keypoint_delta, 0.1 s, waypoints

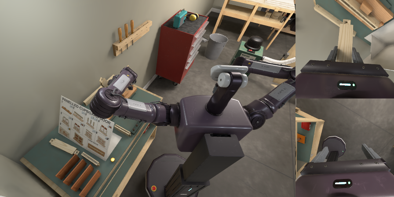R 602 820 781, 0 100 0, 100 0 0, 110. L -227 749 724, -61 67 42, -21 38 -90, 45. Base. Camera 1050, 4 76 64, 100 -5 0

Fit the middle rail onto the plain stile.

R500500500500500500500500500 L550532524486483504499509487 B500500500
